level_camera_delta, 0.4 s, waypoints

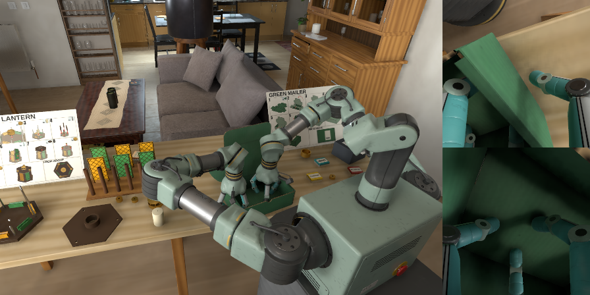R 185 789 835, -1 100 1, -90 0 -43, 48, tips 0 -32 145, 27 15 145, -29 16 145. L 53 780 760, 1 100 1, -90 2 -43, 38, tips 0 27 146, 24 -14 147, -23 -14 147. Base. Camera 1605, 1 56 83, 100 -1 0

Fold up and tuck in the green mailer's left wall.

R502510500499500501508t500496502i503503502m498502502 L494426498500500500484t500495499i493504498m506504498 B500500500
